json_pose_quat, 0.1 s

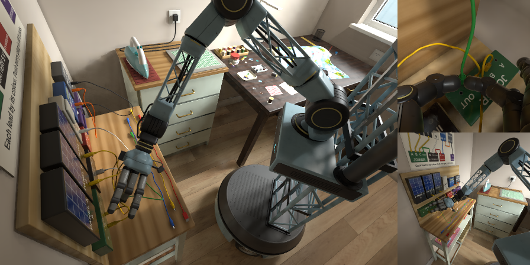R 617 533 855, 0 86 -52, -57 43 71, 4, tips 0 -17 159, 30 94 177, 0 10 162, -30 94 176. Base. Camera 335 702 1519, 18 -64 -75, -92 -37 10
{"arm": {"position": [0.617, 0.533, 0.855], "rotation": [0.146, -0.257, 0.832, 0.470], "gripper": 0.004, "thumb": [0.000, -0.017, 0.159], "index": [0.030, 0.094, 0.177], "middle": [0.000, 0.010, 0.162], "ring": [-0.030, 0.094, 0.176]}, "base": [0.000, 0.000, 0.000]}

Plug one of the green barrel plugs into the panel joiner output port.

{"arm": {"position": [0.631, 0.539, 0.863], "rotation": [0.129, -0.255, 0.830, 0.479], "gripper": 0.000, "thumb": [0.000, -0.009, 0.154], "middle": [0.000, -0.002, 0.154]}}
